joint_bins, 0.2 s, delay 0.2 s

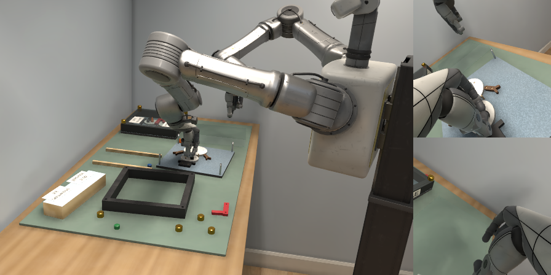R joints 103 59 -108 111 -100 92 -36, 538 -267 120, 0 0 -100, 27 -96 0, 21, tips 15 25 122, 17 77 124, 7 47 80, -11 44 71. L joints 98 46 -109 112 117 -22 -22, 547 21 41, -12 -1 -99, -8 100 0, 0, tips 18 -43 123, 19 -60 124, 7 -47 80, -11 -44 71. Torso joints 651. Base. Camera -131 1250 635, 42 -84 -35, -88 -47 6

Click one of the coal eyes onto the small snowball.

128 128 128 127 128 128 127 52 128 128 128 128 128 128 128 128 128 128 128 128 125 126 127 126 126 129 128 0 128 127 127 128 128 127 128 128 126 128 128 127 128 128 128 128
